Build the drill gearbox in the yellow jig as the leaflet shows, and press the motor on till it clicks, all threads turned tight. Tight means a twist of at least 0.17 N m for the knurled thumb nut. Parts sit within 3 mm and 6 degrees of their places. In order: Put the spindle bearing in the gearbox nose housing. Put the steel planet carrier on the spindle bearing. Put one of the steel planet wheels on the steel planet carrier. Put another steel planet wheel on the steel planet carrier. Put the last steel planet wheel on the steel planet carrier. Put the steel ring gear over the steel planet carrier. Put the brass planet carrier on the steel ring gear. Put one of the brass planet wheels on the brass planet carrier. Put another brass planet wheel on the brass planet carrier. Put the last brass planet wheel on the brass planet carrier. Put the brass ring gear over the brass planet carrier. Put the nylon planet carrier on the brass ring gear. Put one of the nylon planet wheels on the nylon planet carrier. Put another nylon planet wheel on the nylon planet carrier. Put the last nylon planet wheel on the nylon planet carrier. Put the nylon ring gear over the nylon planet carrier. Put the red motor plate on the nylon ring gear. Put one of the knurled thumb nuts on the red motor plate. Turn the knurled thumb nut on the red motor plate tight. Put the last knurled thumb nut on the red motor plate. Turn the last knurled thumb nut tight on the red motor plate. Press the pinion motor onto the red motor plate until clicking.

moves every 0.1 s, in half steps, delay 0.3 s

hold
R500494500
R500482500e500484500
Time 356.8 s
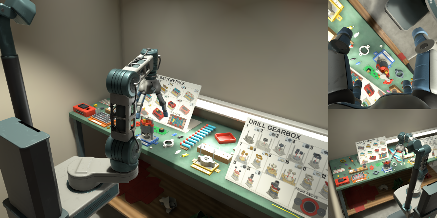C525 R483639541500600500419500558160t500407658i593500658m500593658r407500658e462583474

R500472500e500470500
R500472500e500468500
R500484500e500482500
hold
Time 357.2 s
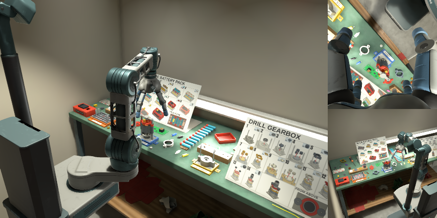C525 R483637541500600500419500558160t500407658i593500658m500593658r407500658e462582474

hold
hold
hold
R506506495t500509500i491500500m500491500r509500500e509504488
R507516489t500512500i488500500m500488500r512500500e508508481
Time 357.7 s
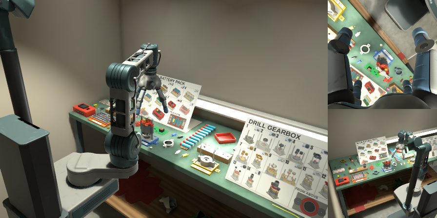C525 R483634541500600500419500559160t500407658i593500658m500593658r407500658e462578474

R506522482t500511500i489500500m500489500r511500500e501506479
R513530477t500511499i490500499m500490499r510500499e496502475
R523544467t500511500i489500500m500489500r511500500e494500469
R532552450t500511500i489500500m500489500r511500500
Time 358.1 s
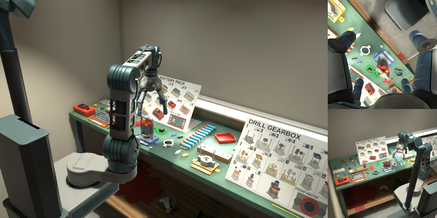C525 R484636539500600500419500559148t500417658i584500658m500584658r416500658e463578472

R536556436t500512500i489500500m500489500r511500500
R540552428t500511500i489500500m500489500r511500500
R542542421t500511500i489500500m500489500r511500500
R542530417t500512500i489500500m500489500r511500500
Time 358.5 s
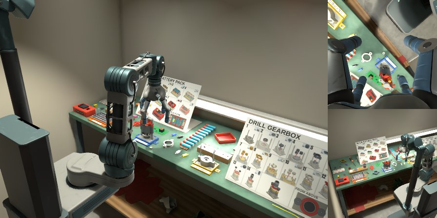C525 R490646531500600500419500558122t500430658i572500658m500572658r428500658e462579466

R542520414t500512500i489500500m500489500r511500500
R539508414t500512500i488500500m500488500r512500500
R536498416t500512500i488500500m500488500r512500500
R529492427t500512500i488500500m500488500r512500500
